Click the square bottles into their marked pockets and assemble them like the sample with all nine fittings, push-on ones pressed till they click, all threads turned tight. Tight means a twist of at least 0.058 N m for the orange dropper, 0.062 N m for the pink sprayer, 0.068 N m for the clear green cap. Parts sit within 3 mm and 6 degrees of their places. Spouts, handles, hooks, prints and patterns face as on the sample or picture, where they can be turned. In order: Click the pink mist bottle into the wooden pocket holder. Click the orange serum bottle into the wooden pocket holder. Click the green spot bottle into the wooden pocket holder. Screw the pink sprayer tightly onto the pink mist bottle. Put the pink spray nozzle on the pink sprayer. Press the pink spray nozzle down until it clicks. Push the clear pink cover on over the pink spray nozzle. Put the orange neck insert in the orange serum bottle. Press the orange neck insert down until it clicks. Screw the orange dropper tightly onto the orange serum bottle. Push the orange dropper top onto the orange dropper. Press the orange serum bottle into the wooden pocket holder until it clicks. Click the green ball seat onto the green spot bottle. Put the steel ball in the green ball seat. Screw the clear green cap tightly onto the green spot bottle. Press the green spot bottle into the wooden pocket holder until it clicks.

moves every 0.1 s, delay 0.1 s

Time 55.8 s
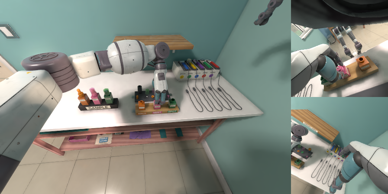C546 R606514344500600500490500600119t521486652i530630654m506630655e667498227 L518604350501600498484502599021t522464653i534423655m509422654e422546325 E495545

L500501500t500501500i500499500m500499500
Lt500501500i500499500m500499500
L500499500501493500500t500504500i500496500m500495500
L501497500502485501500t500505500i500495500m500495500e485495496
L500497500502473501500t500503500
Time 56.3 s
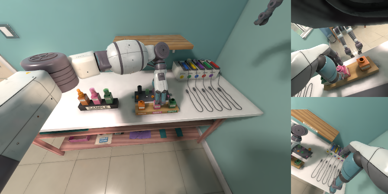C546 R606514344500600500490500600119t521486652i530630654m506630655e667498227 L517604350501600499478501597027t522467653i535420655m509418654e421546324 E495545

L500498499501464500500i500497500e463497489
L498500499500455499500t500499500i499498500
L498500500500450499500e449495481
L499500500500448499500
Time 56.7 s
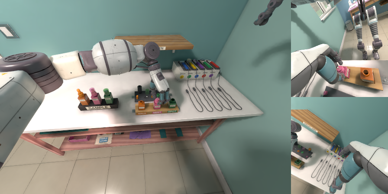C546 R606514344499600500490500600119t521486652i530630654m506630655e667498227 L518604350499600500432499573032t522469653i534416655m509416654e408544321 E495545

L499499499500448499500t499500500e455482479
L500499498501453498500
L500499499501459498500e472471484
L500500499501463498500
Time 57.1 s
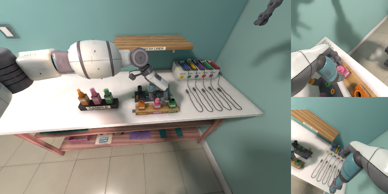C546 R606514344499600500490500600119t521486652i530630654m506630655e668498227 L517604350499600500401499513032t521468653i534416655m509416654e392538313 E495545

L500499500501466499500
L501500499500468499500
L500500499500469499500e493493495
L500500499501468500500e494513498
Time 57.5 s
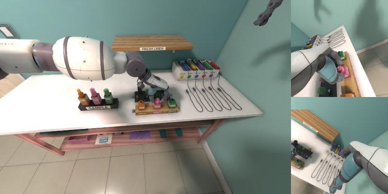C546 R606515344500600500490500600119t521486652i530630654m506630655e667498227 L517604350500600500406500466032t521468653i534416655m509416654e387526309 E495545

L500501500501466500500
L501500500501465500500
L501499500501462500500
L501500499501458501500e524506514
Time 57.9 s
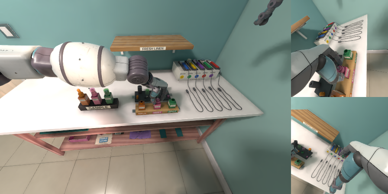C546 R606514344500600500490500600119t521486652i530630654m506630655e668498227 L518604349500600499432500427032t521468653i534416655m509416654e386530309 E495545

L501501500501454501500e532502518
L502500500501450501500
L502499501501448501500e550502523
L502501499500448502500
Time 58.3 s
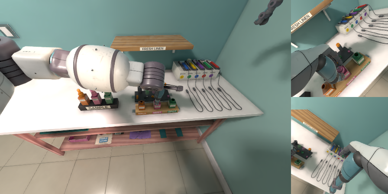C546 R606514344500600500490500600119t521486652i530630654m506630655e667498227 L518603349502600500491500400032t521468653i534416655m509416654e397532316 E495545

L501500500500450503500e555500520
L501501499500453503500e555478516
L501500500500461502500e548461510
L501499500500472502500e538463505
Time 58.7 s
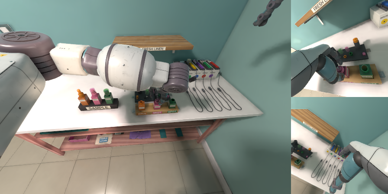C546 R606515344500600500490500600119t521486652i530630654m506630655e667498227 L518604349502600500556499417032t521468653i534416655m509416654e417531323 E495545

L500499499499483502500e525476502
L499498500500492502500
hold
hold
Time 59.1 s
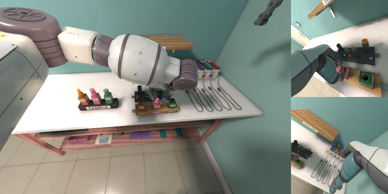C546 R606514344500600500490500600119t521486652i530630654m506630655e667498227 L518604349500600500572500431032t521468653i534416655m509416654e428520325 E495545

hold
L500501499499502500500t500498500i500502500m500501500
L500501499499504500500t500495500i500505500m500504500
L500501500500503500500
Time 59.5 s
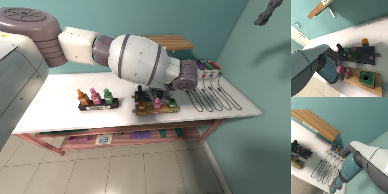C546 R606514344500600500490500600119t521486652i530630654m506630655e667498227 L518604349500600500571500429031t521468653i534416655m509416654e428520325 E495545

Lt500496500i500505500m500504500
Lt500496500i500505500m500504500
L500500500500501500500t500501500i500501500m500504500
L500501500500508500500m500505500
L500501500500517500500t500496499i500503499m500500499
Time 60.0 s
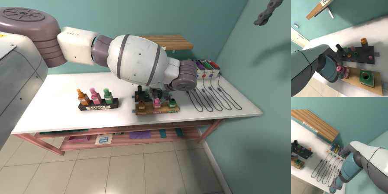C546 R606514344500600500490500600119t521486652i530630654m506630655e667498227 L518604349500600500569500428022t521464654i534421655m509422655e427520324 E495545

L499501499500529500500t501491498i499505499m500501499e474492493
L499501500500540499500t501488497i499507498m500503498e463490489
L499500500500549499500m500505498
L499500500499554499500e445493480
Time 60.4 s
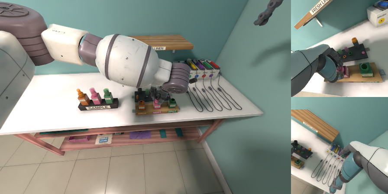C546 R606515344499600500490500600119t521486652i530630654m506630655e667499228 L518605349499600500538500408021t521463653i534422655m509422654e418518322 E495545

L498501500499555499500
L499500500500554498500m500504499e449499477
L499500500500549498500
L499500500499543498500e475489484
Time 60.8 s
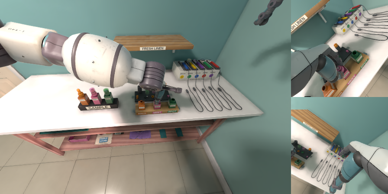C546 R606514344499600500490500600119t521486652i530630654m506630655e668498227 L518604349498600500465500406020t521463653i534422654m509422654e398515314 E495545

L499501500499539499500e486483488
L499500501499534499500
L499500501499529499500
L499500501499527499500e498497498
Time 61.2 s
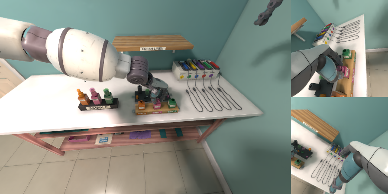C546 R606514344500600500490500600119t521486652i530630654m506630655e667498227 L517605349499600501420499440020t521462653i534422654m509422654e392510309 E495545

L500500501499526499500e495514501
L500500501499527499500
Re500500501 L500500501499528499500e490553505
L500500501499530499500
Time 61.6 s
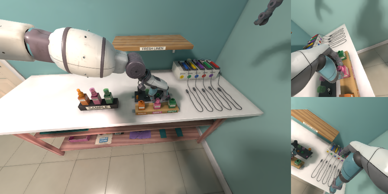C546 R606514344500600500490500600119t521486652i530630654m506630655e667498227 L517604349499600501404500473020t521463653i534422654m509422654e390514309 E495545

L499500501499530500500
L500500500499535500500
L501500500500541501500
L500501501500546501500e534526518
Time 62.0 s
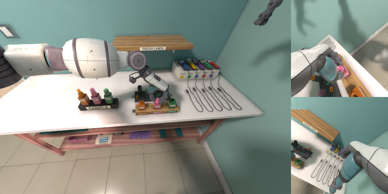C546 R606514344500600500490500600119t521486652i530630654m506630655e667498228 L517605350500600501401500517020t521462653i534422655m509422654e390533312 E495545

L501501501499551501500e545516521
L501500501499554501500
L501500500499552501500e552505519
L501500500500544501500
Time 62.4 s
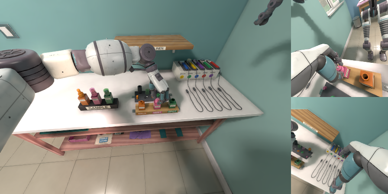C546 R606514344500600500490500600119t521486652i530630654m506630655e667498227 L517605350502600500435501576020t521462653i534422654m509422654e406542320 E495545

L501500500500533502500
L501500500500522502500e526497507
hold
hold
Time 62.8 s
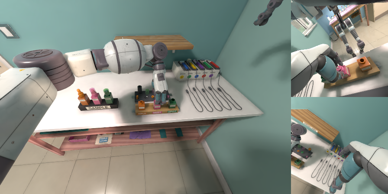C546 R606515344500600500490500600119t521486652i530630654m506630655e667498228 L518605350502600499478501598020t521463653i534422654m509423654e420543324 E495545

hold
hold
L500500500501502501500t501491498i499505499m500503499
L500500500501504500500t500496499i500502499m500501499
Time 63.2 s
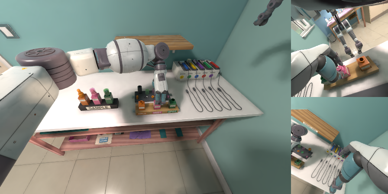C546 R606515344500600500490500600119t521486652i530630654m506630655e668498228 L518605350501600499480501598020t522463653i534422654m509423654e421542325 E495545

L500500500500503500500t500501500i500499500m500499500
hold
Lt500501500i500499500m500499500
Lt500501500i500499500m500499500
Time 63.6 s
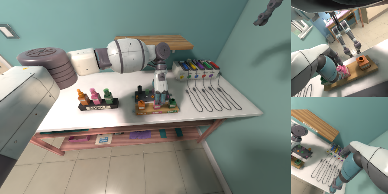C546 R606515344500600500490500600119t521486652i530630654m506630655e668498228 L518605350501600500484500599023t522465653i534421655m509421654e422542325 E495545

L500499500500493500500t500502500i500498500m500497500
L500499500500485500500t500504500i500496500m500495500
L499499500500473500500m500496500e473499493
L499499500500463500500t500502500i500497500m500497500
L498499500500455500500e453496484
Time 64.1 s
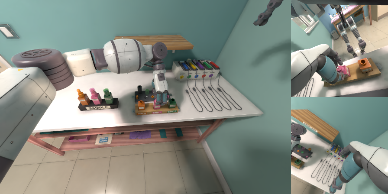C546 R606514344499600500490500600119t521486652i530630654m506630655e667498227 L518605350500600500465500594030t521468653i534417655m509417654e417542323 E495545

L498500499500450499500
L499500499500448499500e450486479
L499500499500449499500
L500498500501454499500e464473481
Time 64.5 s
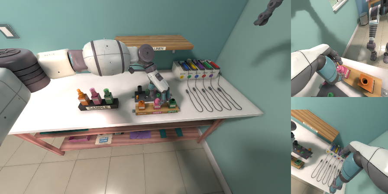C546 R606514344499600500490500600119t521486652i530630654m506630655e668499228 L517605350499600500414499551032t521468653i534416655m509416654e399539317 E495545

L500499499501459498500e475468484
L500500499501464498500
L500500499501467499500
L500500499500470499500
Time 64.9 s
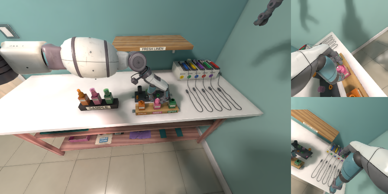C546 R606515344500600500490500600119t521486652i530630654m506630655e668499228 L517605350499600500400499495032t521468653i534416655m509416654e389527311 E495545

L501499499500472499500e498478495
L500500499501471500500e495503498
Re500501500 L500501499501469501500e493529501
L500500500501467500500e495545503
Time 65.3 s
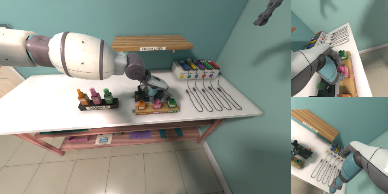C546 R606515344500600500490500600119t521486652i530630654m506630655e667498228 L517604349500600499411499455032t521468653i534416655m509416654e387519309 E495545

L500501501501465500500e502539506
L501500501501460500500
L502500500501456501500
L502499499501452501500e538503520
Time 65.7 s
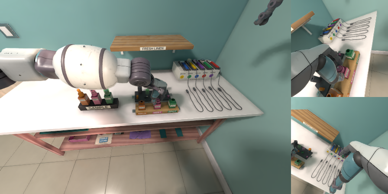C546 R606514344500600500490500600119t521486652i530630654m506630655e668498227 L517604349500600499443500418032t521468653i534416655m509416654e389533311 E495545

L501500499501449501500
L501500500500448502500e553503523
L501501500500448502500e557502522
L502500500500451502500e557479518
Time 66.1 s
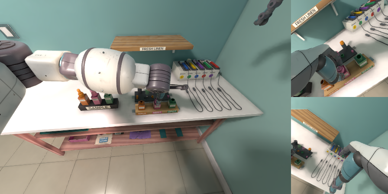C546 R606515344500600500490500600119t521486652i530630654m506630655e667498228 L518605349502600499509499400032t521468653i534416655m509416654e404536319 E495545

L501501499500457503500e555460513
L500498500500467503500e543457507
L499500499500477503500
L500499500500487502500
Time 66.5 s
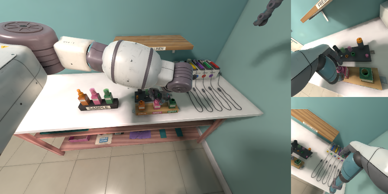C546 R606515344500600500490500600119t521486652i530630654m506630655e667498228 L518605349501600500564499423032t521468653i534416655m509416654e423525324 E495545

L499502500499495501500
hold
hold
hold
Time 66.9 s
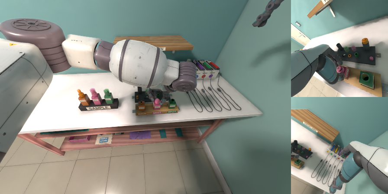C546 R606516345500600500490500600119t521486652i530630654m506630655e668499228 L518606349500600500572500431032t521468653i534416655m509416654e427525325 E495545

hold
L500499500500502500500t500498500i500502500m500501500
L500499500500504500500t500495500i500505500m500504500
hold
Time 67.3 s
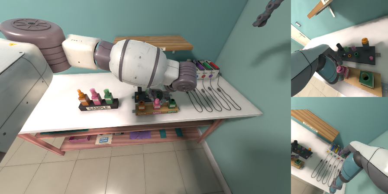C546 R606515345500600500490500600119t521486652i530630654m506630655e668499228 L518605349500600500571500430032t521468653i534416655m509416654e427525325 E495545

Lt500496500i500505500m500504500
Lt500500501i500505500m500504500
L500500500500501500500t500502500i499505500m500504500
L500501500500508500500i499500500m500504500
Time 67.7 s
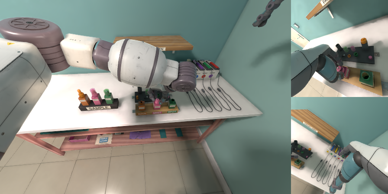C546 R606515345500600500490500600119t521486652i530630654m506630655e668499228 L518605349500600500569500428023t522464653i534421655m509421654e426525325 E495545

L500502499500516500500t500496499i499503499m500500499
L500501499500528500500t501490498i499505498m500502499e475489493
L500501499500539499500t501486497i499507498m500504498
L499500499500548499500t501487497i499508498m500505498e453488485
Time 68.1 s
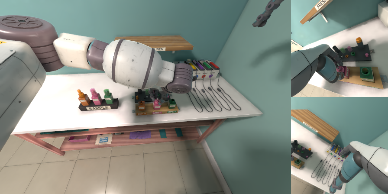C546 R606516345499600500490500600119t521486652i530630654m506630655e668500228 L518606350499600500553500415021t521464653i534422655m509422654e422524324 E495545

L499501499499553499500
L499500500499555499500e444497478
L499500500499555499500
Re500498500 L498500500500550498500e458497479
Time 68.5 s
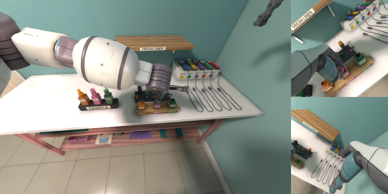C546 R606515344499600500490500600119t521486652i530630654m506630655e668499228 L518605349498600500485500401019t521463653i534423655m509422654e403519317 E495545

L499501500499544498500e471490483
L499501500499539498500e484480487
L499500500499533499500
L499500500499529499500
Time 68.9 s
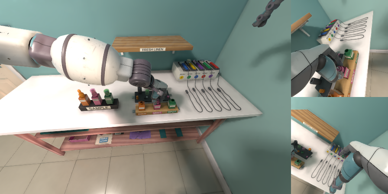C546 R606516345500600500490500600119t521486652i530630654m506630655e668499228 L518606350499600501429499430019t521462653i534423655m509422654e391515310 E495545

L499500501499527499500
L500500501499527499500
L500500500500527499500e492533503
L500500500500528499500e490554504
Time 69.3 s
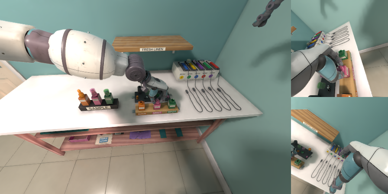C546 R606516345500600500490500600119t521486652i530630654m506630655e668499228 L517606350499600501407500463019t523462653i534423655m509423653e390513309 E495545

L500500500499529499500e494563505
L500500500499531500500
L500501500500536501500
L501500500500541501500t496489497m500503499
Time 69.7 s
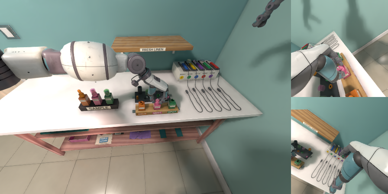C546 R606516345500600500490500600119t521486652i530630654m506630655e668499228 L517606350501600500400501502019t525462653i534422655m508423653e388535311 E495545

L501500499500546500500
L500501500500551500500t493489497i499509497e543518520
L500501501500552501500
L502500502500549501500e551501520
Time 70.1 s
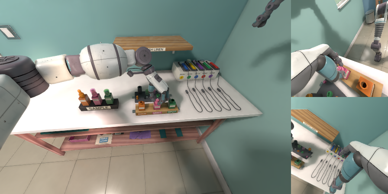C546 R606516345500600500490500600119t521486652i530630654m506630655e668499228 L517606350501600501420501560017t528461653i534424654m508423654e400546317 E495545

L502500502500540502500t492490497i499505499m501505499
L502500501500530502500
L502500501501518502500t489489496
L501501501501508501500
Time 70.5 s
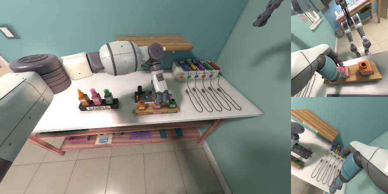C546 R606515345500600500490500600119t521486652i530630654m506630655e668499228 L517606350502600499464501593019t527462653i534424655m509423654e416546323 E495545

hold
hold
hold
hold
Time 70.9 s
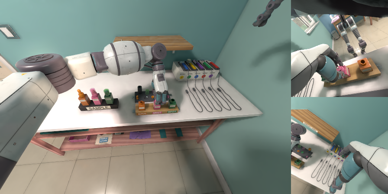C546 R606515345500600500490500600119t521486652i530630654m506630655e668499228 L518606350501600500471501596019t523463653i534423655m509424654e418546324 E495545

L500501500500502501500
L500501500500508501500e508495502
L501501501501516500500
L501500500501528500500
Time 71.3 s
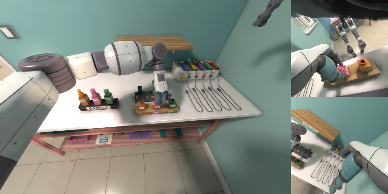C546 R606515345500600500490500600119t521486652i530630654m506630655e668499228 L518606350500600499474501597019t523463653i534423655m509424654e419546324 E495545

L500501500500536500500e531493507
L500501500500533501500t498489497i499509497m500501499e529483506
L499500500500524501500e521477504
L497500501501513501500
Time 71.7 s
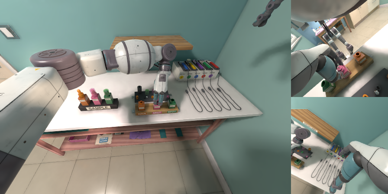C546 R606516345500600500490500600119t521486652i530630654m506630655e667499228 L518606350501600499515501599018t518462652i534421655m509426653e429543326 E495545

Lt501489497
hold
L498500501
Lt502489497i498510497
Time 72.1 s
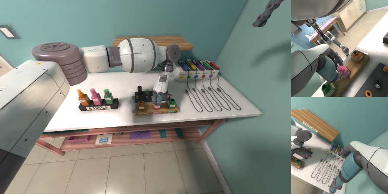C546 R606516345500600500490500600119t521486652i530630654m506630655e667499228 L518606350501600500526500597018t518462652i534422655m509425653e432539327 E495545

L498500501500501500500t501495499i499505499
L497500501500503500500t499500500i501500500
L498500501501503500500i500499500m500499500
L498500501501502501500t500501500i500499500
Lm500498500
